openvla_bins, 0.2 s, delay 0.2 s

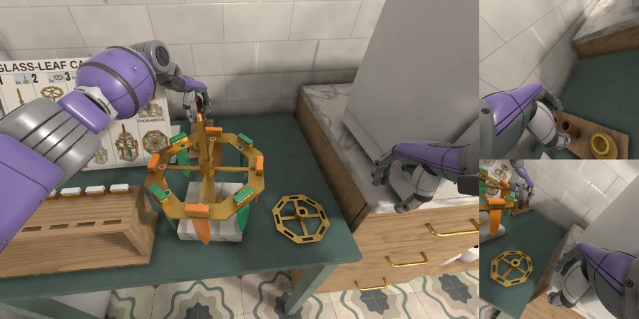R 268 58 383, -1 70 71, -10 -71 70, 41, tips 15 19 124, 24 75 125, 6 75 125, -10 40 66. L -128 -143 675, 0 71 70, -56 58 -59, 46, tips 15 -17 125, 24 -78 125, 6 -77 125, -10 -40 66. Base. Camera 1217, 0 -70 -71

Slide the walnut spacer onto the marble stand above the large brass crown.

128 128 128 128 128 128 109 128 128 128 128 128 128 128 128 128 128 128 128 128 129 129 128 128 128 121 128 128 128 128 128 128 128 128 128 128 128 128 128 128 128
